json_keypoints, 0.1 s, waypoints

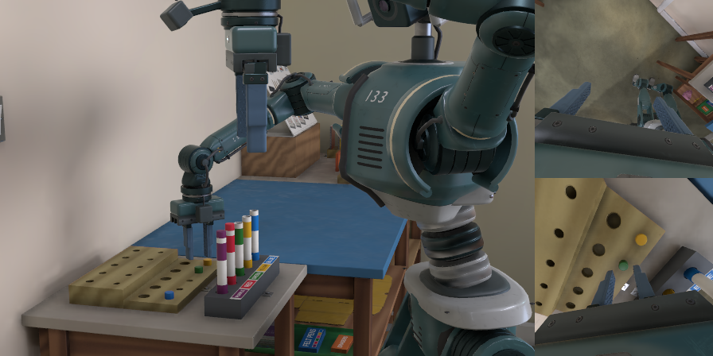R 393 -420 58, -1 1 -100, -92 -39 1, 33. L 358 402 436, 0 0 -100, 0 -100 0, 110. Base. Camera 451 1312 563, -12 -97 -19, -99 12 -1
{"right": {"points": [394.0, -421.0, 178.5, 417.5, -410.1, 58.3, 368.6, -430.7, 58.6]}, "left": {"points": [358.0, 401.9, 556.2, 358.0, 336.8, 436.3, 358.0, 466.8, 436.2]}, "base": [0.0, 0.0, 0.000]}

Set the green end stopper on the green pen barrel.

{"right": {"points": [395.0, -420.5, 165.2, 419.2, -410.1, 45.1, 370.3, -430.6, 45.2]}, "left": {"points": [357.8, 402.1, 555.6, 357.8, 337.0, 435.6, 357.8, 467.0, 435.6]}, "base": [0.3, 0.4, 0.001]}
